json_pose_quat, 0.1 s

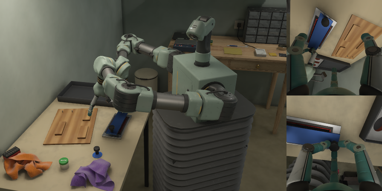R 325 -291 67, 3 -1 -100, -77 -64 -2, 23, tips 0 -20 146, 17 10 146, -16 10 145. L 445 -176 170, 7 -24 -97, 84 53 -7, 142, tips 0 82 147, 71 -41 147, -71 -41 147. Base. Camera 601 1049 915, -25 -83 -49, -96 29 -2
{"right": {"position": [0.325, -0.291, 0.067], "rotation": [0.002, -0.905, 0.424, -0.017], "gripper": 0.023, "thumb": [0.000, -0.020, 0.146], "index": [0.017, 0.010, 0.146], "middle": [-0.016, 0.010, 0.145]}, "left": {"position": [0.445, -0.176, 0.170], "rotation": [0.090, 0.474, 0.871, -0.086], "gripper": 0.142, "thumb": [0.000, 0.082, 0.147], "index": [0.071, -0.041, 0.147], "middle": [-0.071, -0.041, 0.147]}, "base": [0.000, 0.000, 0.000]}

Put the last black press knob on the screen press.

{"right": {"position": [0.325, -0.292, 0.064], "rotation": [0.001, -0.906, 0.424, -0.017], "gripper": 0.008, "thumb": [-0.001, -0.007, 0.140], "index": [0.003, 0.001, 0.138], "middle": [-0.003, 0.002, 0.139]}, "left": {"position": [0.434, -0.159, 0.172], "rotation": [0.049, 0.422, 0.904, -0.047]}}
